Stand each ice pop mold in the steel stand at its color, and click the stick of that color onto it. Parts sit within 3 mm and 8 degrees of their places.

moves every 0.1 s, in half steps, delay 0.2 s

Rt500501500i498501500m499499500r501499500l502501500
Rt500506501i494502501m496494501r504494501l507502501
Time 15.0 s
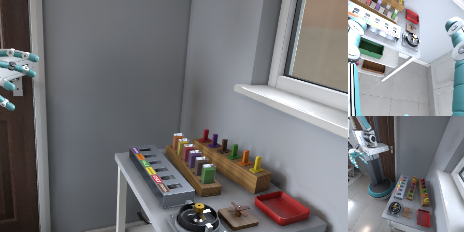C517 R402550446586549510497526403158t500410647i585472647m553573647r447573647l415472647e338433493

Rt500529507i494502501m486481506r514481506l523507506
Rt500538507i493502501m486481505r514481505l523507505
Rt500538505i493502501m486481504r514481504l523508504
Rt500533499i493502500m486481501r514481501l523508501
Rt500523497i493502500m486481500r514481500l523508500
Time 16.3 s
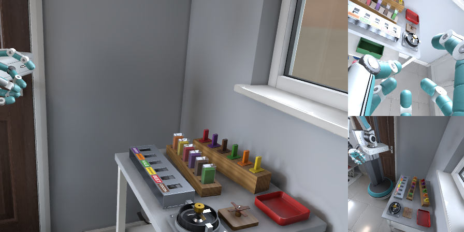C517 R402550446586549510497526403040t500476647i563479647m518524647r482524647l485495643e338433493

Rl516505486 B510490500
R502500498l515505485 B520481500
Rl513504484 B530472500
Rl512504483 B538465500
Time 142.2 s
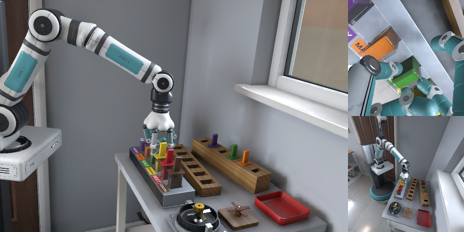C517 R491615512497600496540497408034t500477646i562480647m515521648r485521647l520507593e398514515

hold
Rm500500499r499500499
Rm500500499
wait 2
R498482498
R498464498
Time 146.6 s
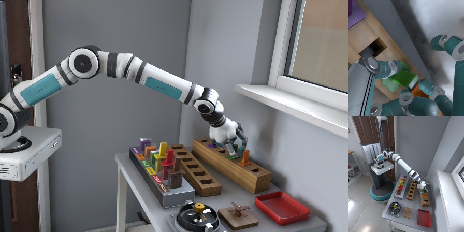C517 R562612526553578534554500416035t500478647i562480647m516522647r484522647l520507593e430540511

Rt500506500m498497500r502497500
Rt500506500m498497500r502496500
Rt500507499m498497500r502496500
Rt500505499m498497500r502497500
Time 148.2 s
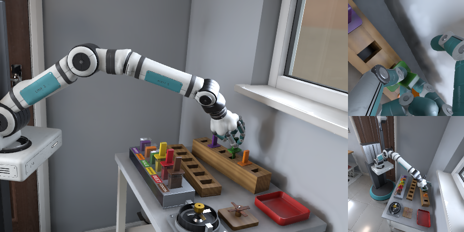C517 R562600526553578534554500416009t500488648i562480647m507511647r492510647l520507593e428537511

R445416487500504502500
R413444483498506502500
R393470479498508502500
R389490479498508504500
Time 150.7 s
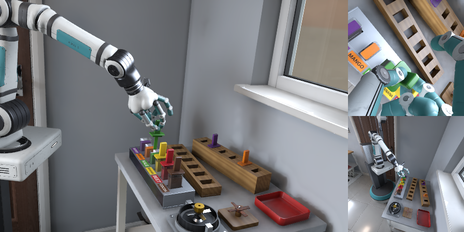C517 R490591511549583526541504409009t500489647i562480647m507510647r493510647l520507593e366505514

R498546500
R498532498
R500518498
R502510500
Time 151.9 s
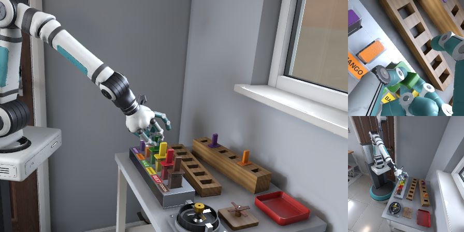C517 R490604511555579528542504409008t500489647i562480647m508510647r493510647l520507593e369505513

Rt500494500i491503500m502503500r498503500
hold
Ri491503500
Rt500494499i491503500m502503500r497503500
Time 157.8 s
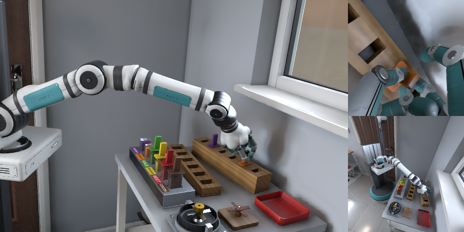C517 R571612514553578534554500416011t500489647i543486647m509512648r491512648l520507593e437551505

R498496498t500506496m495493496r504494496
R498486498m496494496r503495497
R498468498
R498440500
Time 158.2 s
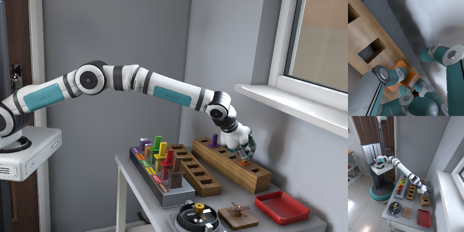C517 R571612513553578534554500416009t500489647i543486647m508511648r492511648l520507593e437551505

R496416500
R496400500
R490398499
R466412503498502500500
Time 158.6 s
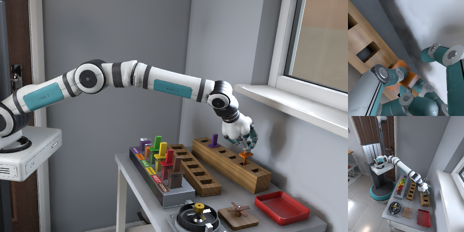C517 R571598514553578534554500416009t500489647i543486647m507510647r492511648l520507593e436550505

R439430507498504502500
R421456512500506502500
R417484511500506502500
R411500511500506502500
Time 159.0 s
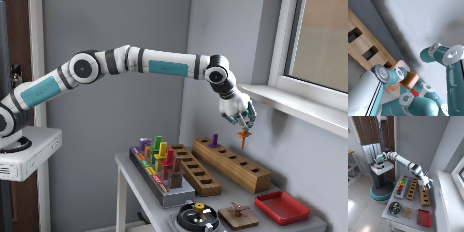C517 R562581515553578532552500415009t500489647i543486647m507510647r492511648l520507593e425534507

R403502512500506504500
R395502513498506504500
R393502513498506504500
R393504513498506504500
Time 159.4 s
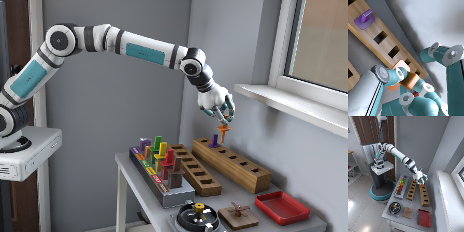C517 R543581517553579529548500412009t500489647i543486647m507510647r492511648l520507593e406518510

R395504513500506504500
R395504513500506504500
R395502511500506504500
R393502513498506504500
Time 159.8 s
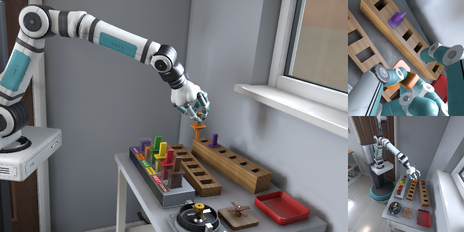C517 R521582520554580526544500410009t500489647i543486647m507510647r492511648l520507593e385509513

R393504513498506504500
R397506514500506504500
R405510510500506504500
R423514508500506504500
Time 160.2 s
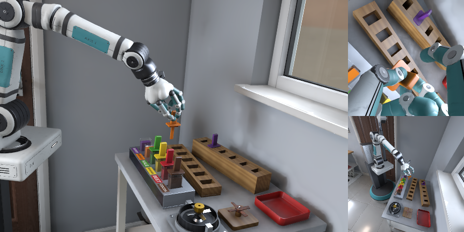C517 R498583523553581522540499408009t500489647i543486647m507510647r492511648l520507593e364505515

R453520504
R480518500
R496510500
hold
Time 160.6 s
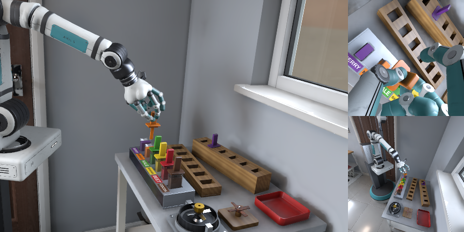C517 R484587525553582521536500407009t500489647i543486647m507510647r492511648l520507593e354505515

hold
hold
R500502496496502502500
R500508496494504501500
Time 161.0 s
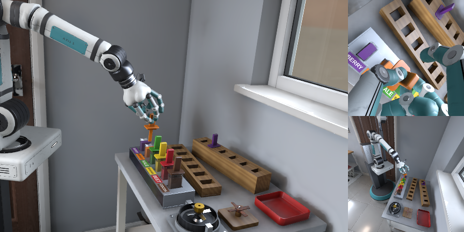C517 R484588525552583521537500407009t500489647i543486647m507510647r492511648l520507593e355505515

R500522496
R498536498
R498548498
R500550498
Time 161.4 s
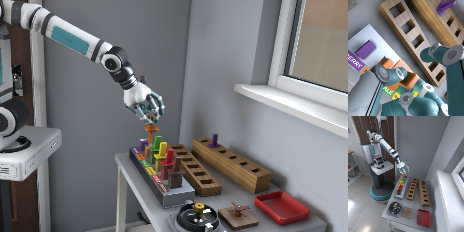C517 R485591525552584517535498406009t500489647i543486647m507510647r492511648l520507593e356505515

R500544498
R498532498500500500500
R498520500
R502510500
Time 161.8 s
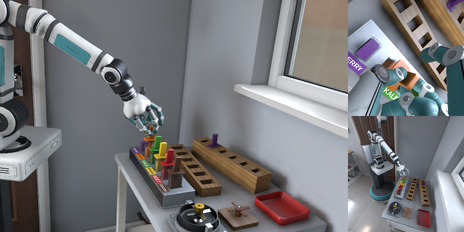C517 R485601525552584517535498406009t500489647i543486647m507510647r492511648l520507593e361505515

R500504500502500496500
R496502498503500492500
R494504498503500490500
R494506498503500492500
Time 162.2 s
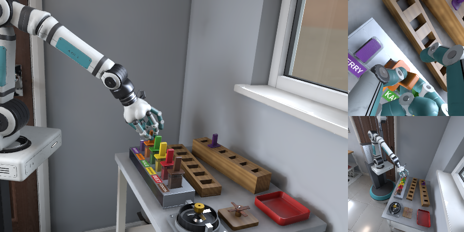C517 R485604525553583518535498406009t500489647i543486647m507510647r492511648l520507593e361505515

R496504496502500494500
R498504496502500498500
R498502498
hold
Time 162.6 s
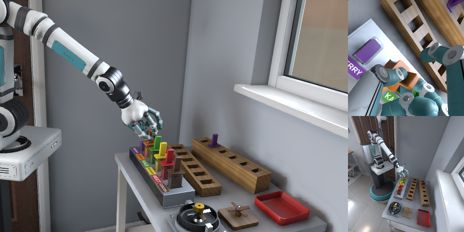C517 R484604524558579519535498406009t500489647i543486647m508510648r492511648l520507593e359505515

Rt500494500m502503500r498503500
hold
Rt500494500m502503500
Rt500494500m502503500r497503500
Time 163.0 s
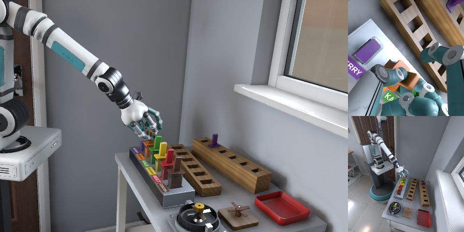C517 R484604525558579520535498406011t500487646i543486647m508511647r492512648l520507593e359505515

Rm502503500r497503500
Rm502503500r497503500
Rm502503500r497503500
Rm502503500r498503500
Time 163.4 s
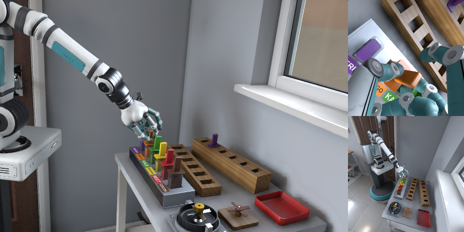C517 R484604525557579520535498406022t500480646i543486647m511515647r489515648l520507593e359505515

hold
Rr499501499
hold
Rr500500499
Rm500500499
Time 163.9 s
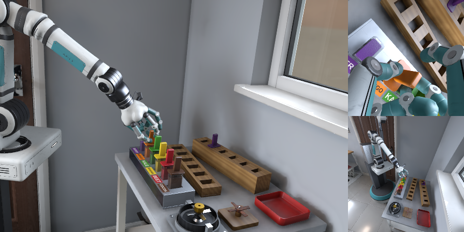C517 R484604525557579520535498406027t500479646i543486647m513518647r487518647l520507593e359505515

hold
R498486498
R498468498
R500440498
R506424502
R539440515500496500500
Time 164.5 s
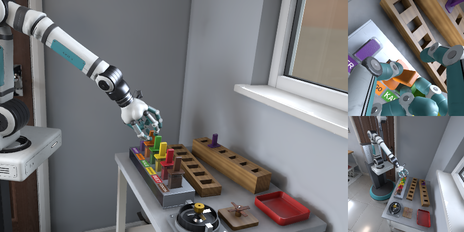C517 R485598524558579520535498406027t500479646i543486647m513518646r487518646l520507593e356505515

R576470528500492500500
R597496538502490500500
R599504538502490500500
R597508538502490498500
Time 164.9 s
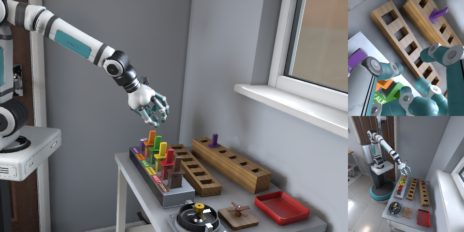C517 R495590529557580522538498408027t500479646i543486647m513518646r487518646l520507593e367505515

R595510540502490498500
R595512538502490498500
R597512538502490498500
R595514538502490498500
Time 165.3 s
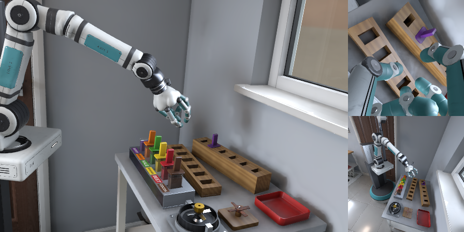C517 R516592538554580526545499411027t500479646i543486647m513518646r487518646l520507593e388510517

R593514538502490498500
R589516535502492498500
R580518531502492498500
R552520520
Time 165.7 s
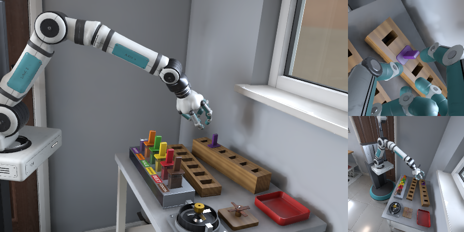C517 R537596546552579531551500414027t500479646i543486647m513518646r487518646l520507593e408520519

R525518508500498498500
R508510503
hold
hold
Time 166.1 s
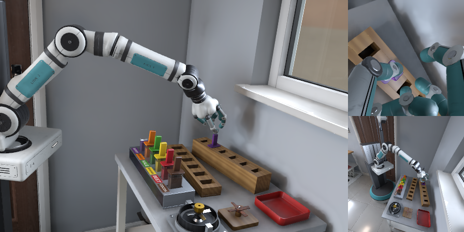C517 R547600550551579533554500416027t500479646i543486647m513518646r487518646l520507593e416525520

hold
R496506496
R497518494
R498534496
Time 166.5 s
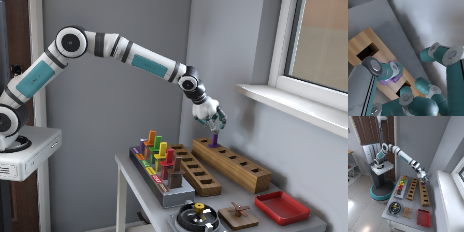C517 R547600550552579533554500416027t500479646i543486647m513518646r487518646l520507593e416525520

R498546498500498498500
R498544498
R498532498
R498516498
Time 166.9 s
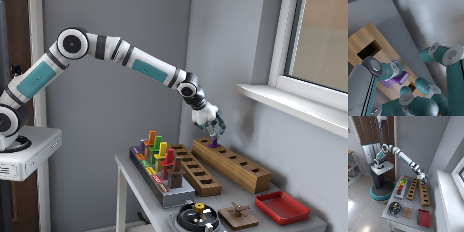C517 R547609550552579533554500416027t500479646i543486647m513518646r487518646l520507593e418527520

hold
hold
hold
hold
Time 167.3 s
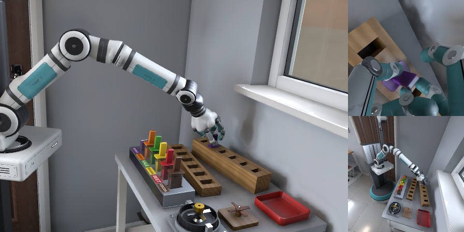C517 R547612550552579533554500416027t500479646i543486647m513518646r487518646l520507593e419528520

Rt500505501m497497500r503497500
hold
Rt500505501m498497500
Rt500506500m498496500r502496500
Rt500506499m498496500r502496500
Rr502496500
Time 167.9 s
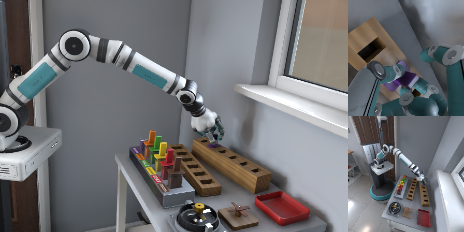C517 R547612550552579533555500416019t500484648i543486647m510515646r489515647l520507593e419528520

Rm497497500r503497500
Rt500503499m497497500r503497500
Rt500504499r503497500
Rt500506498m498497500r502496499
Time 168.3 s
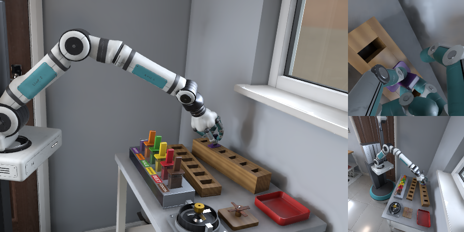C517 R547612550552579533555500416012t500488647i543486647m509512647r491512647l520507593e419528520

Rt500507498m497495499r503494498
Rt500507497m497494498r503493497
R498496498t500507496m497493496r503493496
R498486498
R498468500
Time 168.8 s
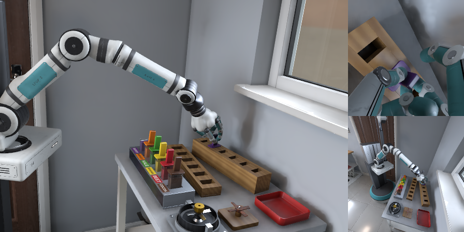C517 R547612550552579533554500416009t500489648i543486647m508511649r492511648l520507593e419528520

R496436500
R496412498
R494394498
R484396495500502502500
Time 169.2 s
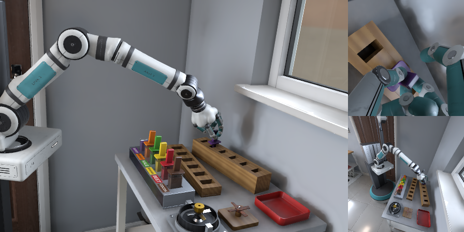C517 R547603550552579533555500416009t500489648i543486647m507510648r492511648l520507593e416525520

R455410490500504502500
R423434486500506502500
R403458484500506502500
R395478483498508504500
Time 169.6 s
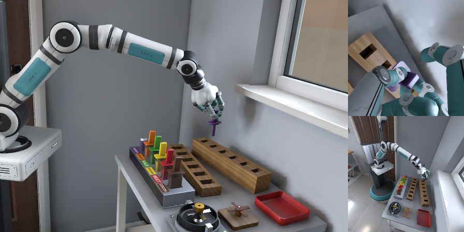C517 R541583549552579532553500415009t500489648i543486647m508510648r492511648l520507593e405517519

R391494481498508504500
R391502481498508504500
R391508481498508504500
R391510481498508504500
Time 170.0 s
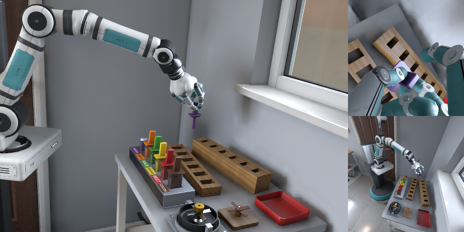C517 R519580545553580528548500412009t500489648i543486647m508510648r492511648l520507593e383508517

R391512481498506506500
R393514481498506506500
R397516481498508504500
R407518484498506504500
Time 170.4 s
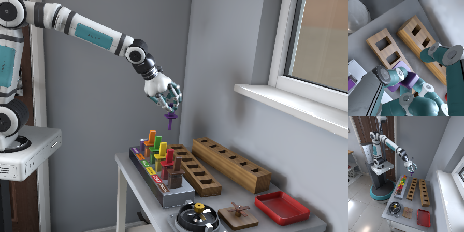C517 R496582541552582524543499410009t500489648i543486647m508510648r492511648l520507593e363505515

R437520489500504504500
R467522491
R488514495
hold
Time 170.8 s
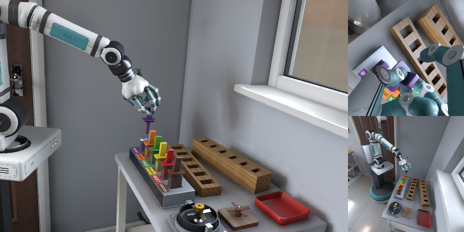C517 R479587539552583521539499408009t500489648i543486647m508510648r492511648l520507593e350506514

hold
hold
hold
R500502496
R500508496502500500500
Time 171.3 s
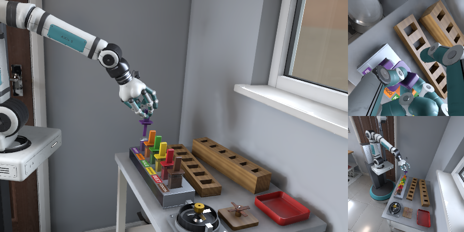C517 R479588538551583521539500408009t500489648i543486647m508510648r492511648l520507593e350506514

R500520496504500500500
R500534498
R500548498
R498554498
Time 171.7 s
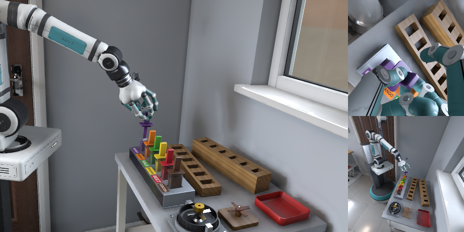C517 R479592538551583523539501408009t500489648i543486647m508510648r492511648l520507593e352505514

R498544498
R498532498
R500518498
R502510498
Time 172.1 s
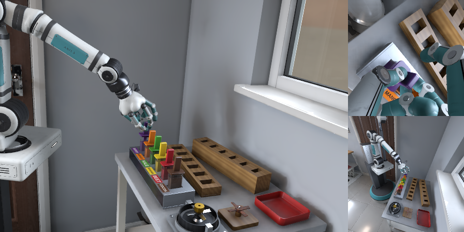C517 R479602538551583523539501408009t500489648i543486647m508510648r492511648l520507593e356505515

R500504498502500496500
R496504498503500492500
R494504498503500490500
R494506498505500490500
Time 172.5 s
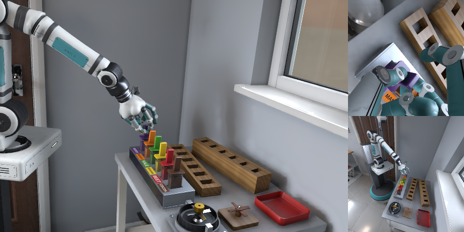C517 R479603538553581524539501408009t500489648i543486647m508510648r493510647l520507593e356505515

R496504496
hold
hold
hold
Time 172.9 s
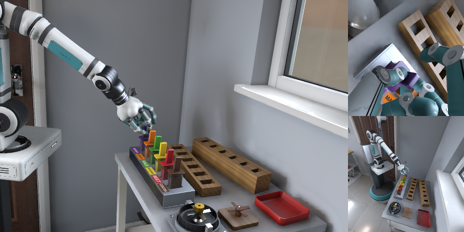C517 R479604538557578525539501408009t500489648i543486647m508510648r493510647l520507593e355505515

Rt500494500m502503500r498503500
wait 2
Rt500494500m502503500r497503500
Rt500494500m502503500r497503500
Rt500496499m502504500r497503500
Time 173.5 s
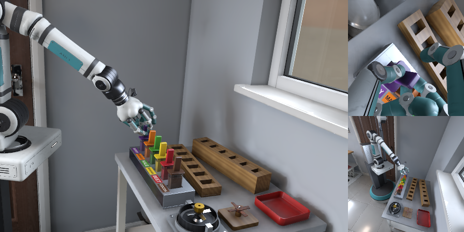C517 R479604538556579525539501408016t500483648i543486647m510513648r491513647l520507593e355505515

Rt500499499m502504500r498503500
Rm502503500r498503500
Rt500501500
Rm501501499
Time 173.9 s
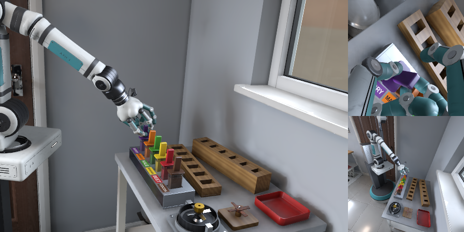C517 R479604538556579525539501408025t500479647i543486647m512516647r488516647l520507593e355505515

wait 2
R498488498
R498476498
R498464498
R500460498500500502500
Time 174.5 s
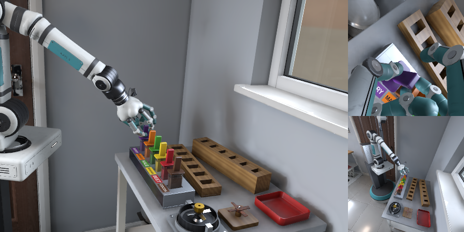C517 R479603538556579525539501408027t500480647i543486647m513518646r487518647l520507593e353505515

R502458494495500508500
R505464490491500515500
R505478492493500511500
R502492496498500506500
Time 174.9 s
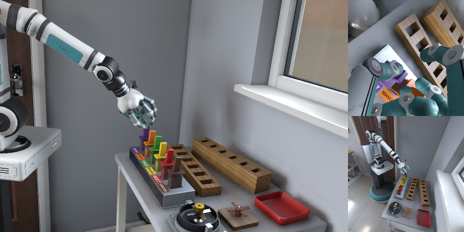C517 R479595537554581523539500408027t500480647i543486647m513518646r487518647l520507593e352505514

hold
hold
hold
hold
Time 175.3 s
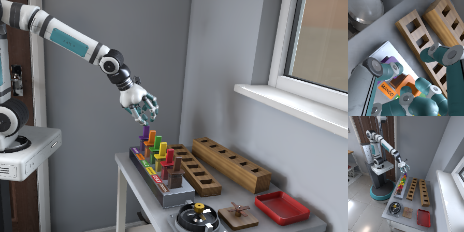C517 R479593537550584522539500408027t500480647i543486647m513518646r487518647l520507593e353505515

hold
R498500496
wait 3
Rt500512500m494492500r506492500
hold
Rm494492500r506492500
